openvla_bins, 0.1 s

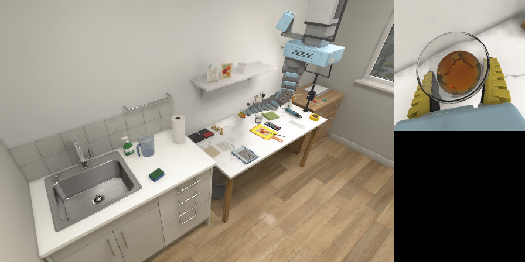R 527 -193 2555, -30 16 94, 91 -24 33, 83. Base. Camera 1361, 0 -82 -58

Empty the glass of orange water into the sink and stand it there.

128 128 128 128 128 128 134 128 128 128
